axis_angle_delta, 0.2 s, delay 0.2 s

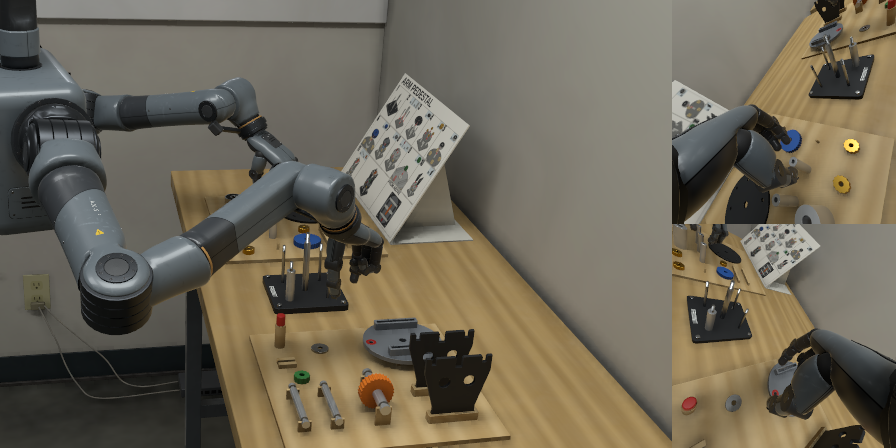R 498 -354 994, -1 0 -100, 89 47 -1, 32, tips 17 13 123, 26 79 125, 6 44 75, -13 40 67. L 559 114 960, 0 0 -100, -67 74 0, 35, tips 16 -21 123, 26 -72 125, 6 -73 125, -13 -41 66. Base. Camera -206 -1660 1723, 42 82 -39, 90 -43 6

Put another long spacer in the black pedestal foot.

right position: 0.0 0.0 0.0; gripper: 3.2; thumb: 0.0 0.0 0.0; index: 0.0 0.0 0.0; middle: 0.0 0.0 0.0
left position: 0.0 0.1 -0.6; rotation: 0.71 0.11 0.70 0.2; gripper: 3.5; thumb: 0.0 0.0 0.0; index: 0.0 0.0 0.0; middle: 0.0 -0.1 0.0; ring: 0.0 0.0 0.0
base: 0.0 0.0 0.0
